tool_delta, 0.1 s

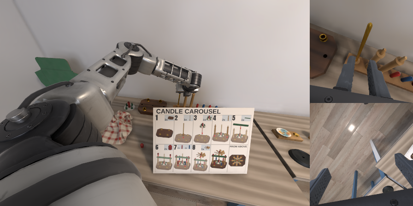R 391 74 -151, 0 100 0, -64 0 77, 110. L 173 365 595, 1 71 71, 100 0 -2, 22. Base. Head 50 37. Camera 561, 0 60 80, 100 0 0

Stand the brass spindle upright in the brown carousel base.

R500500500 L503500530500500500500 B500500500
